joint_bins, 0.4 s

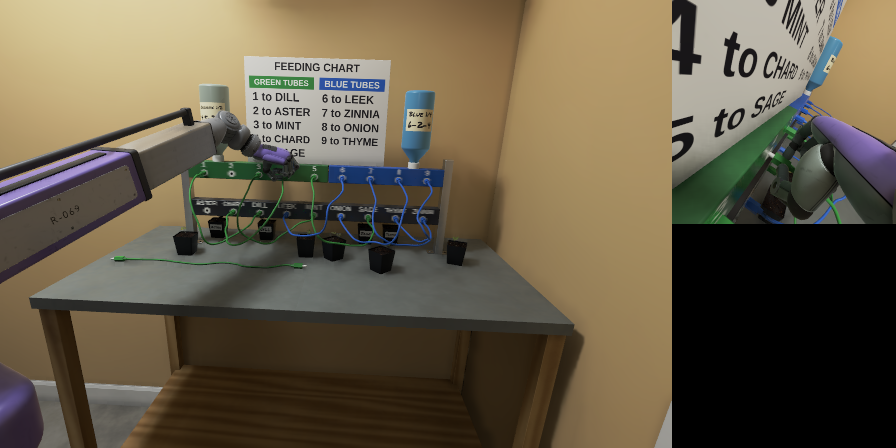R joints -7 104 210 -43 -69 76, 858 -14 225, 40 -6 -92, 46 -85 26, 0, tips 18 36 105, 19 57 103, 7 32 74, -8 28 69, -16 29 61. Torso joints 570. Base. Camera -37 -582 402, 88 39 -28, 42 -91 3

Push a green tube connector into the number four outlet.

127 127 134 127 128 130 0 128 128 128 128 128 128 128 128 128 128 128 128 128 128 128 128 128 128 128
